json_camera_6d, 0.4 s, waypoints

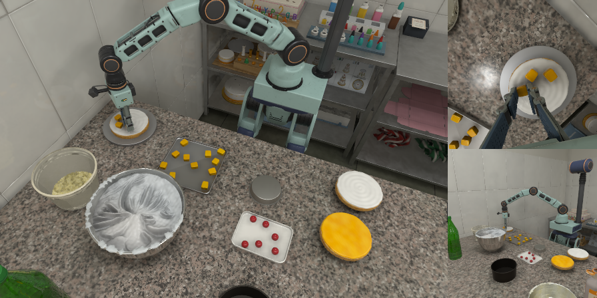R -361 -96 1187, -3 65 76, -52 -66 54, 23. Base. Camera 1784, 3 -65 -76
{"arm": {"position": [-0.361, -0.096, 1.187], "rotation": [-0.854, 0.377, -0.358, -0.519, -0.664, 0.538], "gripper": 0.023}, "base": [0.000, 0.000, 0.000]}

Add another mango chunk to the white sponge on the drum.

{"arm": {"position": [-0.360, -0.095, 1.188], "rotation": [-0.846, 0.389, -0.365, -0.533, -0.658, 0.532], "gripper": 0.022}, "base": [0.000, 0.000, 0.000]}
